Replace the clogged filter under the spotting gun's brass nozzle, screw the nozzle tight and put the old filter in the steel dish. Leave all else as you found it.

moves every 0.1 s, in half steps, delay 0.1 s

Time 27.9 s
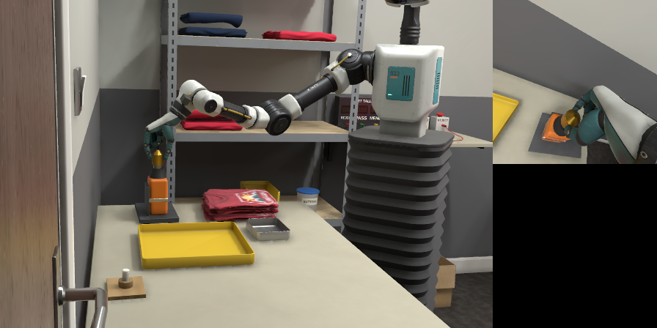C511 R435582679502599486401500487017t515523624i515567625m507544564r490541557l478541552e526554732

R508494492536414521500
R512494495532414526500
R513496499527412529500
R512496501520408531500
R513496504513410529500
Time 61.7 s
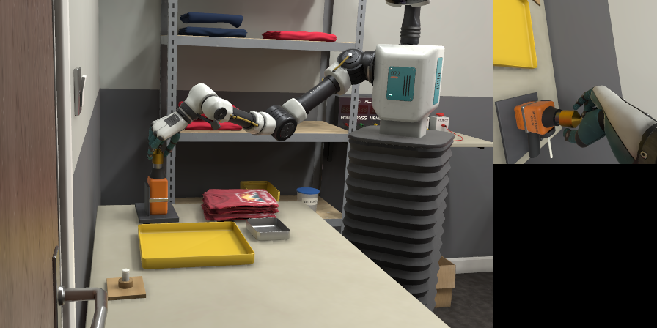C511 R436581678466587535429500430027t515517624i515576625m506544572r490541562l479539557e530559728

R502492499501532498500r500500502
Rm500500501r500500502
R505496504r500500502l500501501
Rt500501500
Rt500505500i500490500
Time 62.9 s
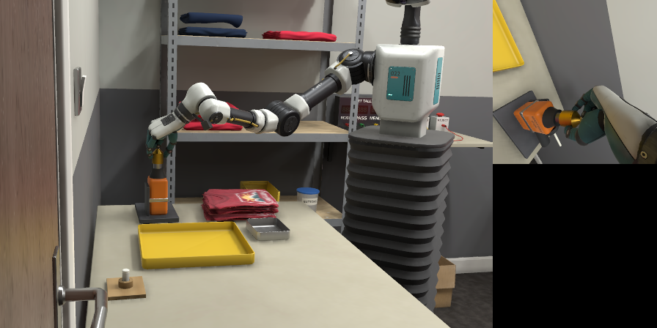C511 R436581678476588541415501448018t516523624i515569625m506543572r490541564l479539558e532553717

R505498505498476499500t501517496i503482495m500500497r500500497l501501497
R508498508498436499500i503482495m500500497r500500497
R509498511500412500500m500500497l500500498
R507498510500410500500m500500497r500500497l500500498
R506498510498412499500
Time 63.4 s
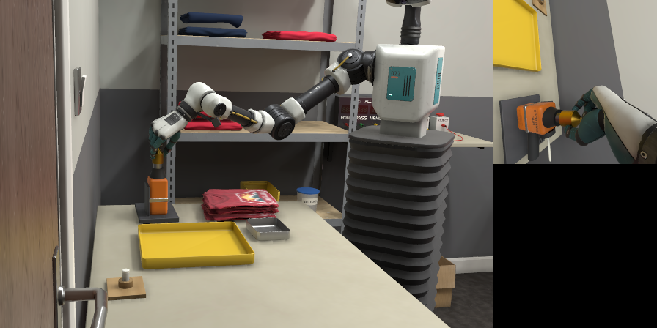C511 R436581678458588521456501410017t516523624i515568625m507544567r490540560l479540554e527558736

R506498510498418499500t500516496m500500497r500501497l500501498
R504498509500420500500
R502498509501428498500
R502498509499436498500m500501498r499501499l500501499
R502496509499440498500
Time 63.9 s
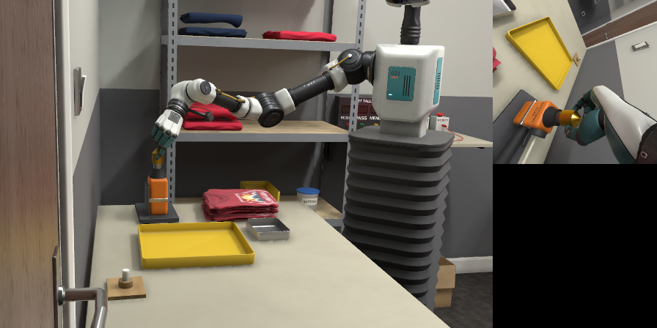C511 R436581679454588492519501402017t515523624i515568625m507544564r490541557l479541552e521550745

R503496505498460499500
R503496503500484500500
hold
hold
hold
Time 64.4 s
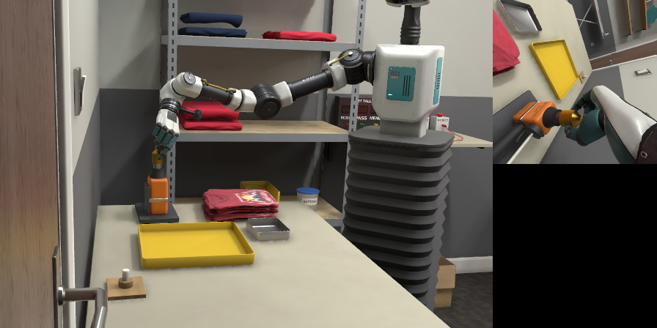C511 R436581679457588481542500409018t515523624i515568625m507545563r490542556l478541551e518542739

R504494501
R504490501
R504486501
R503484503
hold
R506490502
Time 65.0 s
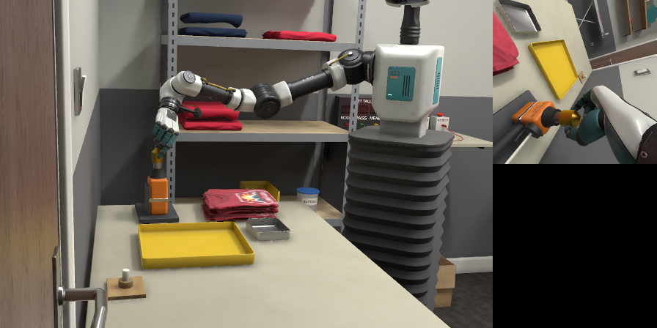C511 R436579679458589481542500409018t515523624i515568625m507545563r490542556l478541551e518541739

hold
hold
R506496502
hold
hold
R508494502
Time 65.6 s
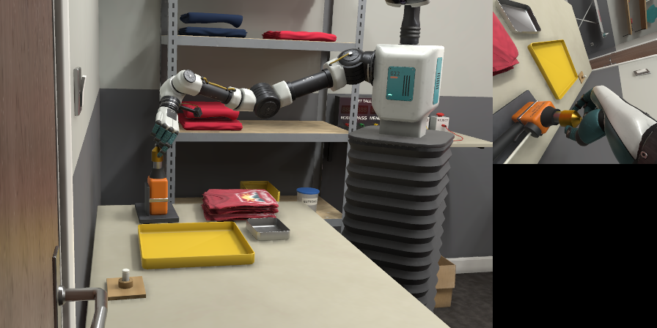C511 R436579679457588481542500409018t515523624i515568625m507545563r490542556l478541551e518541739

hold
hold
hold
R505472504
R508454500500502500500
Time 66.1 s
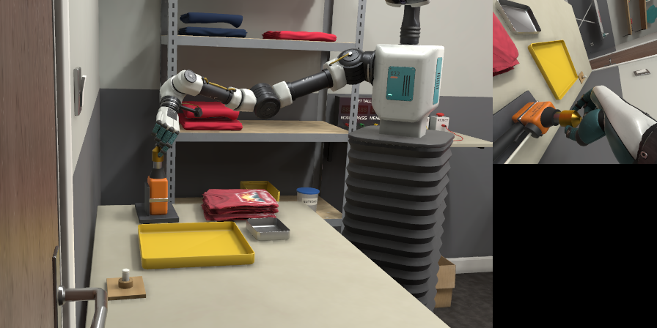C511 R437577679458588481542500409018t515523624i515568625m507545563r490542556l478541551e517541740

R524464488499510502500
R546490476499520502500
R559508469500526500500t502517496r500501499
R565530462498530499500
R568554457498536499500
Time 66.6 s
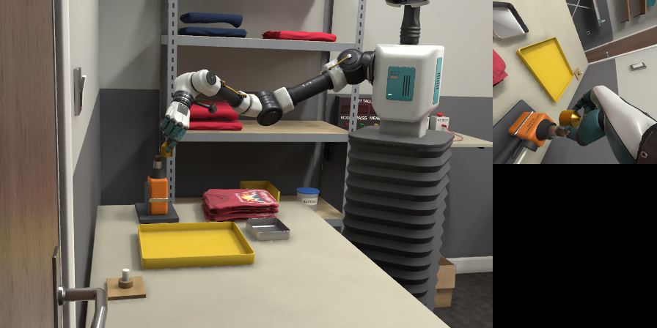C511 R446575674454588488527501404018t515523624i515568625m507545563r490542556l478541551e520549747

R566568458500538500500
R558572464500536500500
R550578469500536500500
R545584473500538500500
R535586479499538502500
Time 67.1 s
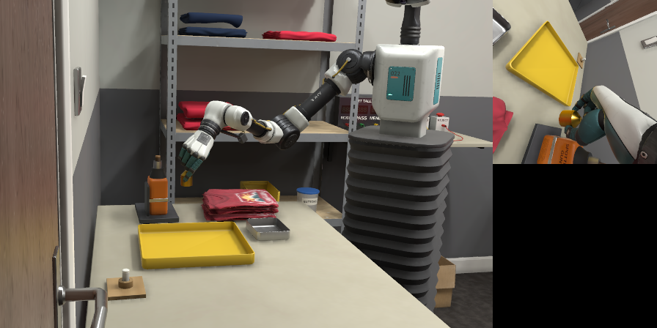C511 R461596664454589504491500400018t515523624i515568625m507545563r490543556l478541551e535569744

R528590483501536502500
R518588488502534501500
R510578493500530500500
R505562495499520502500
R502542499501510502500
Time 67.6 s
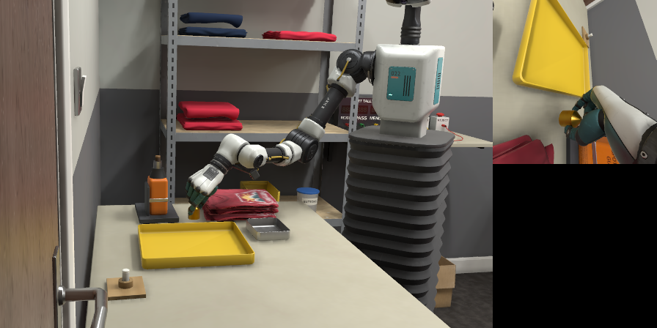C511 R467622661458589519460500408018t515523624i515568625m507545563r490543556l478541551e551579731

R501518502
hold
hold
R502496501
Rt501512498i501487497
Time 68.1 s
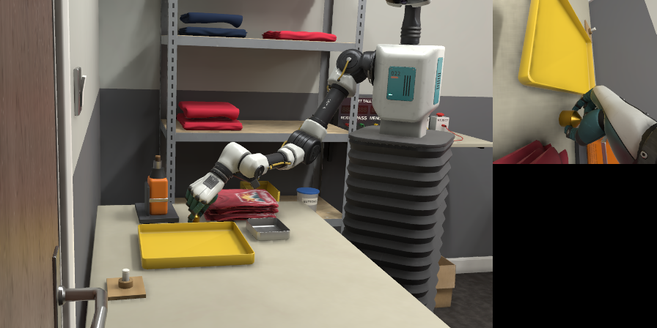C511 R466625661457588520459500409018t515523624i515568625m507545563r490543556l478541551e552579730

Rt500503499i500496499
Rt500499500i500501500
Rt500497500i501504500
Rt500496500i500507500m500500501r500500501
Rt500495500i500507500m500499505r500497503l500499504
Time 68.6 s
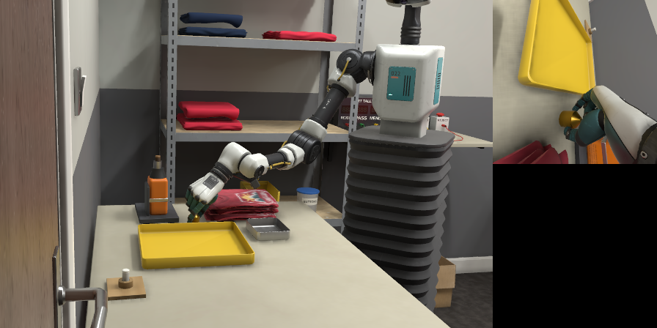C511 R467624661457588520459500409022t515520624i515571625m507545563r490543556l478541551e552579730

Rt500497500m500498507r500498506l500499503
Rt500499500i500501500m500499507r500499504l501498506
Rt500501500m500500506r500500503l501499504
Rr500500502l501499504
R502490501m500501503r500500502l500500502
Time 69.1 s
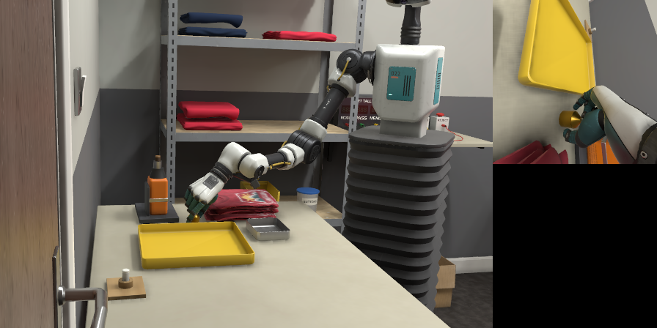C511 R466625661457588520459501409027t515517624i515576626m507543573r490540562l479539558e552579730

R504472501r500500502l500500502
R501450502r500500502
R496432507r500500502
R487418511500498500500r500500502
R472410517499496502500
